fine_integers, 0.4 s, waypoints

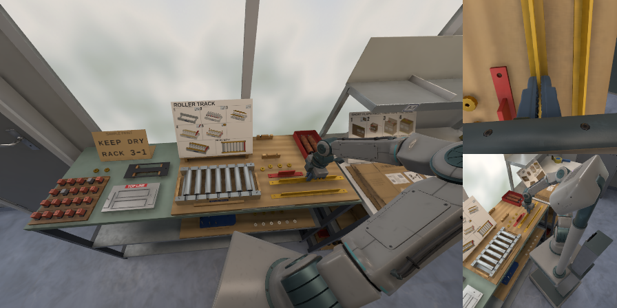R 530 -63 70, -1 0 -100, -92 -39 0, 3. Base. Head 18 48. Camera -1 174 733, 64 21 -74, 31 -95 0
52991,-6255,7033,-26146,17398,118,347,0,0,0,3141,8375

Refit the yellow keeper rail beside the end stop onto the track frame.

52188,-1064,14374,-26149,17406,121,0,-1,2,1,3137,8375
